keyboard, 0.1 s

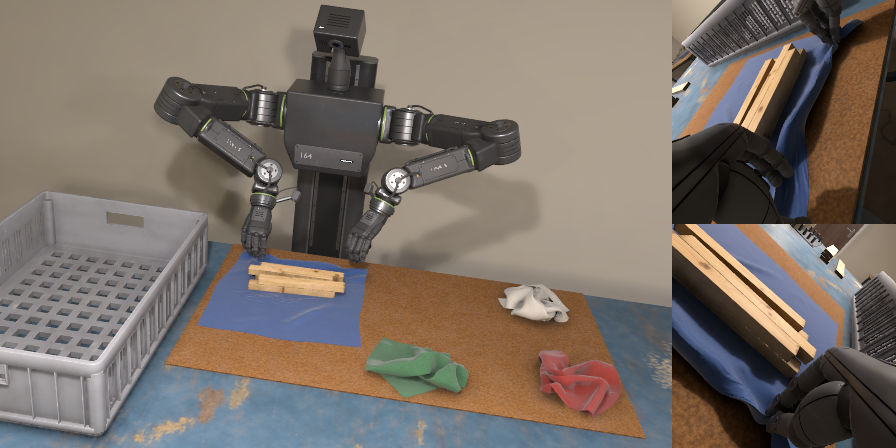R -107 787 1507, 0 100 0, -12 0 -99, 0, tips 13 36 104, 18 43 106, 4 41 106, -10 38 102, -23 40 91. L 136 767 1517, 2 100 4, 69 -5 73, 36, tips 12 -15 104, 18 -64 105, 3 -64 105, -10 -64 102, -23 -66 92. Base. Camera 807, 4 41 91, 99 -10 0

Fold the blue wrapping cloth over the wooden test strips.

L> s1 e3
